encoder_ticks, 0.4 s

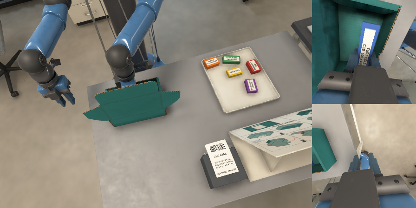R joints 10 -4 107 2 -95 -10, 435 -271 112, 14 1 -99, 1 -100 0, 28. L joints -32 11 85 0 -96 -58, 443 -10 89, 0 0 -100, -100 -1 0, 33. Torso joints 798. Base. Camera 862 73 805, -43 0 -90, 19 98 -10
2161,2000,3268,2068,967,1929,28,1684,2175,3018,2047,953,1392,33,798,0,0,2048

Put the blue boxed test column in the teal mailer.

2162,1999,3269,2069,967,1929,28,1683,2186,2880,2047,1080,1393,27,798,0,0,2048
